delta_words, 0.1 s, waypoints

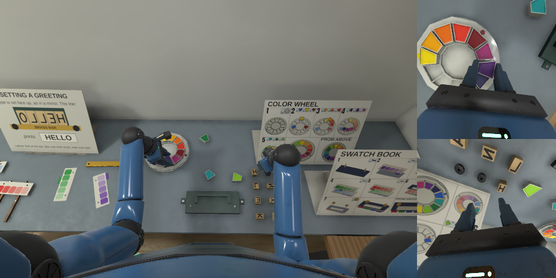R 236 741 365, 2 93 36, -87 20 -46, 53. L -180 791 409, 37 92 10, 25 0 -97, 36. Base. Head 0 57. Camera 848, 0 84 54, 100 0 0

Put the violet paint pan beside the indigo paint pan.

R up 1 away 1 tipaway 0 L left 1 down 9 tipleft 1 close 10 B500500500 E504501
